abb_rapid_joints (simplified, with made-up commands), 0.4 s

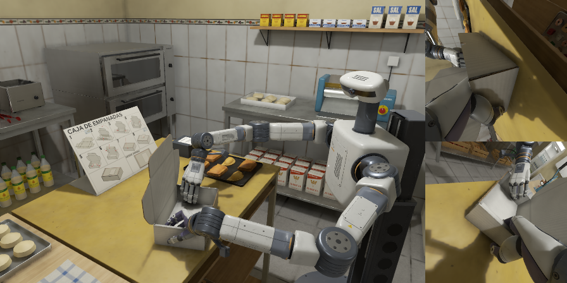R joints 88 6 -81 48 101 -65 -47, 682 49 905, 13 -7 -99, 13 99 -5, 25, tips 16 41 120, 21 81 125, 4 80 126, -12 80 122, -27 77 109. L joints 71 50 -63 68 111 -53 -118, 732 303 908, 79 -5 -61, 16 98 13, 4, tips 17 -29 123, 22 -48 125, 7 -47 126, -12 -46 120, -28 -48 109. Torso joints 587. Base. Camera 574 1088 1568, 3 -92 -38, -100 -4 1
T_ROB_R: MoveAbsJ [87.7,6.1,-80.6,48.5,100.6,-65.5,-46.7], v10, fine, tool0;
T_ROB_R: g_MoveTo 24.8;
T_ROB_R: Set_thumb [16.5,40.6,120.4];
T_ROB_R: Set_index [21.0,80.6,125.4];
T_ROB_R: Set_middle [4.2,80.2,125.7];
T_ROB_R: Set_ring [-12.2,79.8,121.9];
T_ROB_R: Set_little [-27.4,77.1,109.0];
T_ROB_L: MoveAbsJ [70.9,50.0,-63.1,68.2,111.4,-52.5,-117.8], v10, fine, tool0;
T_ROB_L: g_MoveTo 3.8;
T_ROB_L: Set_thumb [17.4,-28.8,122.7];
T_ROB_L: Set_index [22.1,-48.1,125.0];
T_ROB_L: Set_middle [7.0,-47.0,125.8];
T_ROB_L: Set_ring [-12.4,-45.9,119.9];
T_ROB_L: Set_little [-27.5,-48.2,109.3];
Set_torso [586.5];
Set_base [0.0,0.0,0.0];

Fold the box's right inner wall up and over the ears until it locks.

T_ROB_R: MoveAbsJ [87.8,6.1,-80.5,47.7,100.5,-65.7,-47.1], v20, fine, tool0;
T_ROB_R: g_MoveTo 3.6;
T_ROB_R: Set_thumb [17.5,48.6,117.5];
T_ROB_R: Set_index [20.8,64.8,123.2];
T_ROB_R: Set_middle [4.2,67.7,123.6];
T_ROB_R: Set_ring [-12.2,75.5,121.0];
T_ROB_R: Set_little [-27.4,74.7,109.0];
T_ROB_L: MoveAbsJ [68.4,50.6,-62.6,69.2,111.3,-48.7,-120.1], v30, fine, tool0;
T_ROB_L: g_MoveTo 0.0;
T_ROB_L: Set_thumb [17.5,-49.7,115.4];
T_ROB_L: Set_index [19.6,-32.8,117.9];
T_ROB_L: Set_middle [5.2,-38.0,120.8];
T_ROB_L: Set_ring [-12.2,-45.1,119.5];
T_ROB_L: Set_little [-27.4,-48.2,109.3];
